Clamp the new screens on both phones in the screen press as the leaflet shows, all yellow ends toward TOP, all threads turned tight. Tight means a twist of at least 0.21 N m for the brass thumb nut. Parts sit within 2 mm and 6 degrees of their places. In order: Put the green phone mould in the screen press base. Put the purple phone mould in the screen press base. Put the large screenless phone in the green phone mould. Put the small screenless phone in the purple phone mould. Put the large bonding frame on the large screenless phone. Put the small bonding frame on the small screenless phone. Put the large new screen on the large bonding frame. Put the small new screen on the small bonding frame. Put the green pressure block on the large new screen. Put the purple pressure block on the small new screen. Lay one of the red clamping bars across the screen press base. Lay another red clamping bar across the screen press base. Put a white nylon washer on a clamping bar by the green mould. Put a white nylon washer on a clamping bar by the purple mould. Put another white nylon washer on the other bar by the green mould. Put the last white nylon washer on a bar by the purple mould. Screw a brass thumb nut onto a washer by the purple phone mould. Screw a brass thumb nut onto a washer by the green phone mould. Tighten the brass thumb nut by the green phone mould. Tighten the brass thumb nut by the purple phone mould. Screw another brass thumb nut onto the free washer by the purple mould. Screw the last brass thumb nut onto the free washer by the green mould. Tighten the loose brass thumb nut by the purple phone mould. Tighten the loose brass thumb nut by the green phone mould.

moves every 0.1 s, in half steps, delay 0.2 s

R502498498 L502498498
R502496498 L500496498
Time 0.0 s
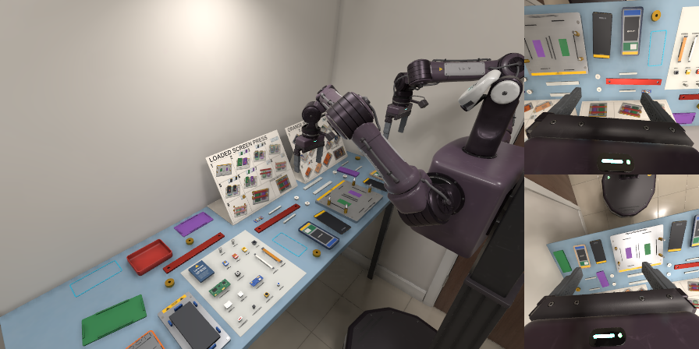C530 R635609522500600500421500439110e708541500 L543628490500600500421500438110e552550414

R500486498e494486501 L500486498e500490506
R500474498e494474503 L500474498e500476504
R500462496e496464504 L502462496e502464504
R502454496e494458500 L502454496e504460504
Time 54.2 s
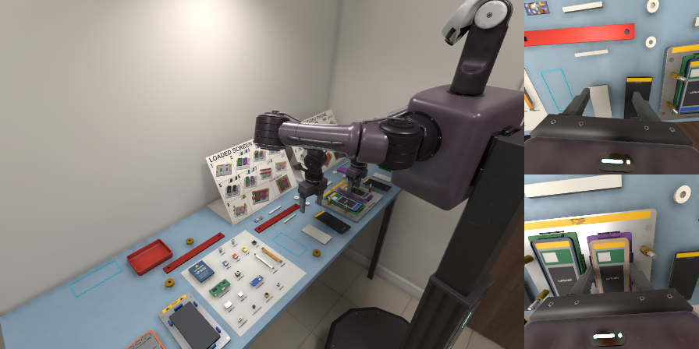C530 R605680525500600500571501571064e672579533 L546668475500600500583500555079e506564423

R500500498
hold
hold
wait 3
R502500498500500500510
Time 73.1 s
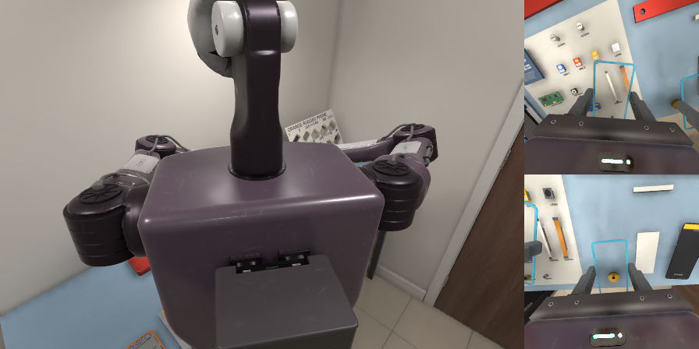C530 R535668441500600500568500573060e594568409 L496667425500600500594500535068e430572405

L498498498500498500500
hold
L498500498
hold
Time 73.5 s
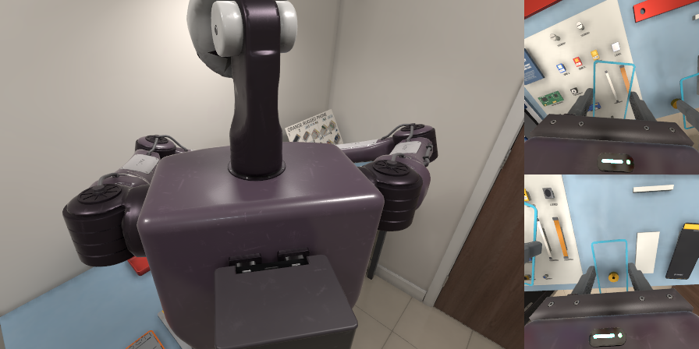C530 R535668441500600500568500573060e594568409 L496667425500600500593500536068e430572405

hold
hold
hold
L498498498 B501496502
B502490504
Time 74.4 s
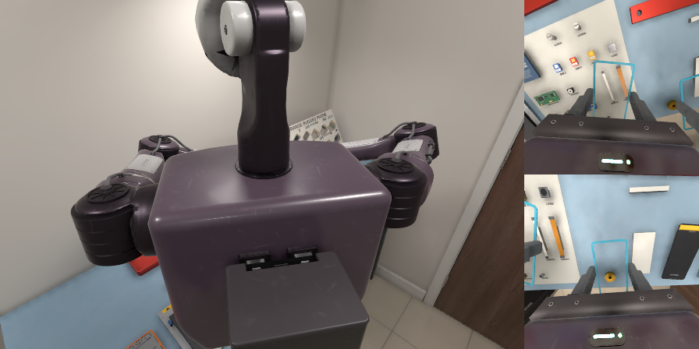C530 R538668444500600500567500574060e598568413 L500667427500600500593500537068e435572406

B508466513
B509462515
B511459516
B512455518
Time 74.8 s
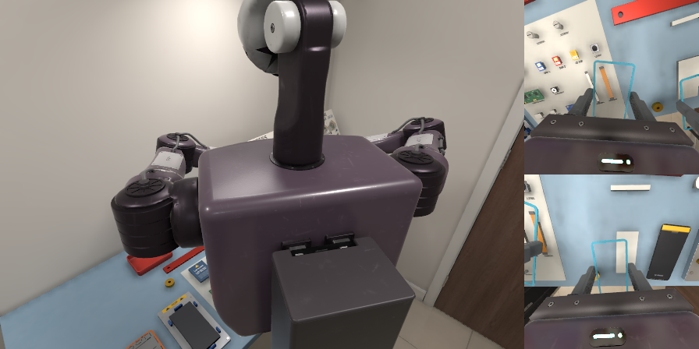C530 R548668451500600500564500577060e609568423 L510667433500600500591500541068e446572409

B512452519
B513449520
B514447520
B514445521
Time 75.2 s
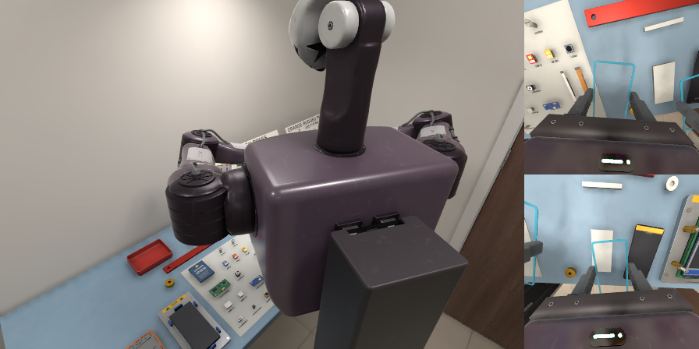C530 R560668463500600500559500581060e623568438 L523667443500600500589500546068e461572415

B514443522
B515441523
B515440524
B515440524
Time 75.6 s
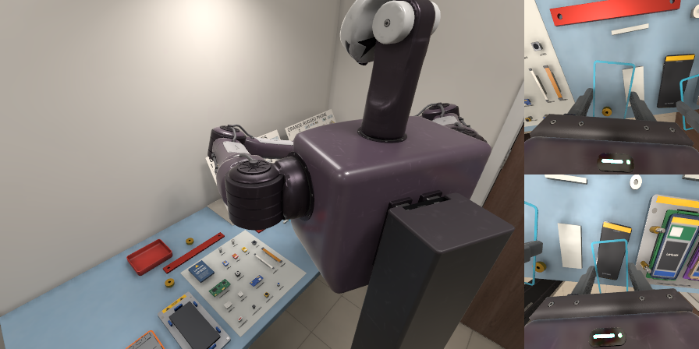C530 R574668477500600500553500585060e638568457 L539667455500600500585500552068e479572423

B515441523
B516441523
B515441523
B515443522
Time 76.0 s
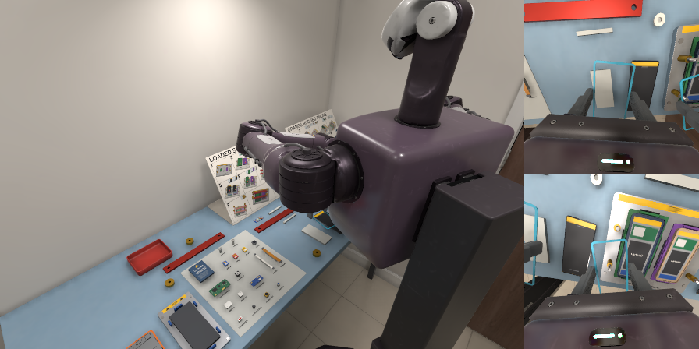C530 R588668494500600500547500588060e653568478 L555667469500600500581500558068e496572432

B514445521
B513447521
B513449520
R498498496 B512452519
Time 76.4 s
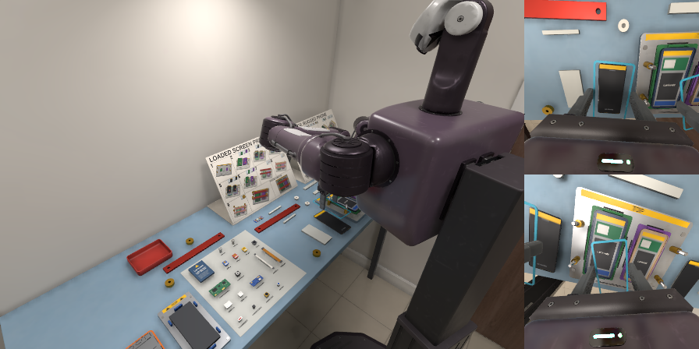C530 R600668510500600500541500591060e666568499 L568667483500600500577500564068e512572442

B511456517
B510460516
B510463514
B508467513
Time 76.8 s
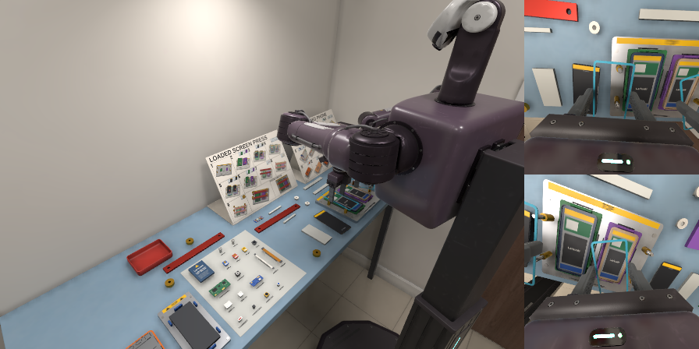C530 R608668524500600500536500593060e675568516 L578667495500600500573500568068e525572451

B507472511
B506476509
B505481507
B503486506
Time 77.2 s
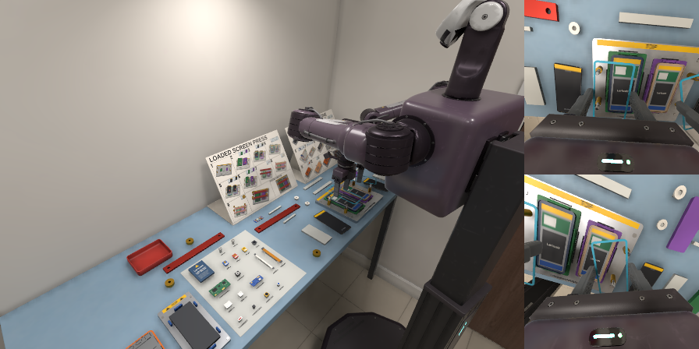C530 R613668533500600500533500595060e680568527 L584667503500600500571500570068e532572457

B502491504
hold
hold
hold
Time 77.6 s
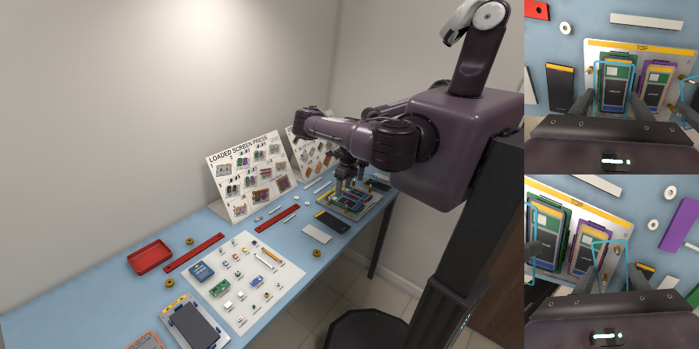C530 R615668536500600500531500595060e682568531 L586667505500600500570500571068e535572459

hold
hold
hold
R500498498
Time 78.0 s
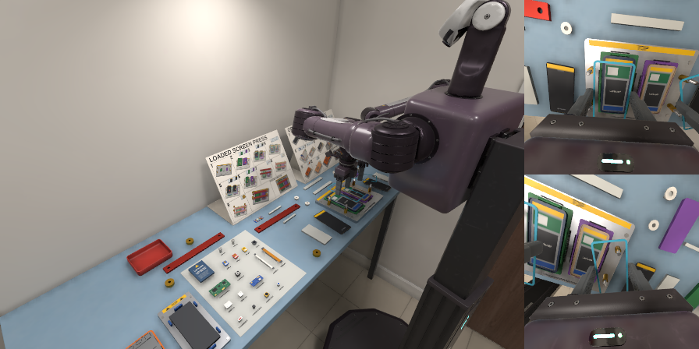C530 R614668535500600500531500595060e682568531 L586667505500600500570500571068e535572459

hold
hold
hold
hold
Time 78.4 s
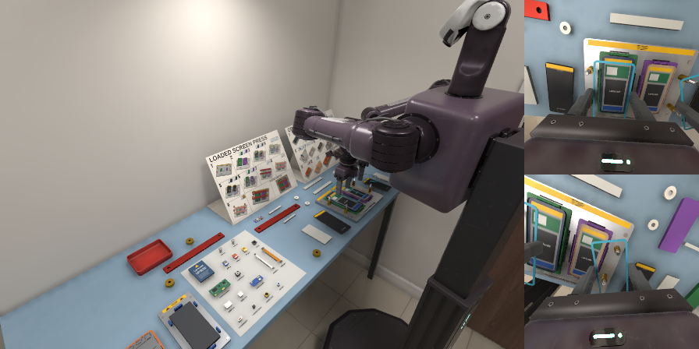C530 R615668536500600500531500595060e682568531 L586667505500600500570500571068e535572459

L496500496
hold
hold
hold
R500498498 L502504500
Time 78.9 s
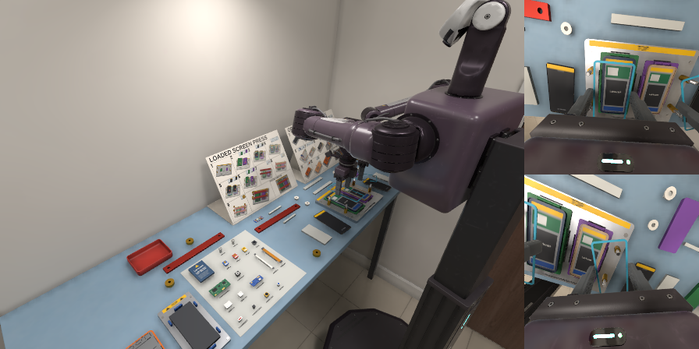C530 R615668536500600500531500595060e682568531 L586668505500600500570500571068e535572459

R502498500 L504512504
R504500500 L505526506
R504500500 L505540506
L504544504
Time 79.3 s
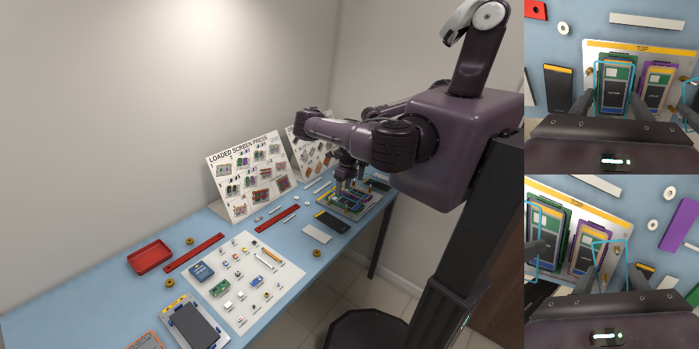C530 R615668536500600500531500595060e682568531 L586671506500600500570501571068e537574460

L500542500
L498530498
L498514496
L500504496
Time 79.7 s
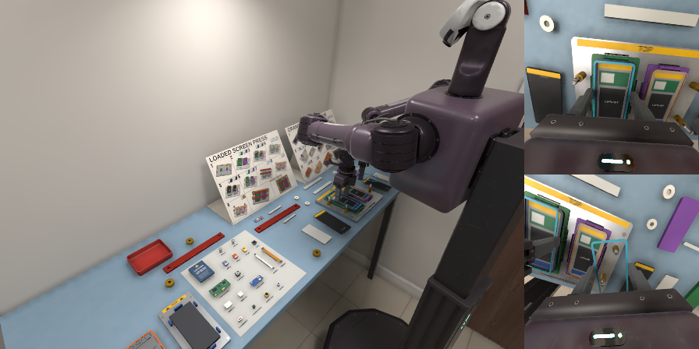C530 R615668536500600500532500595060e682568531 L587680507500600500570500571068e539579461

hold
R500498498
hold
hold
hold
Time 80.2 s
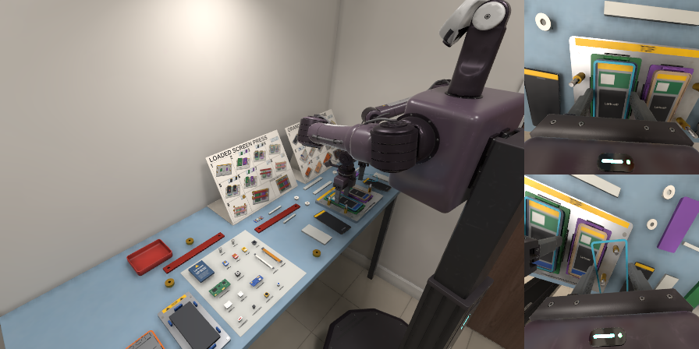C530 R615668536500600500531500595060e682568531 L587681507500600500570500571068e539580461

hold
hold
L500498498
hold
L500498500500502500500
hold
L500498498
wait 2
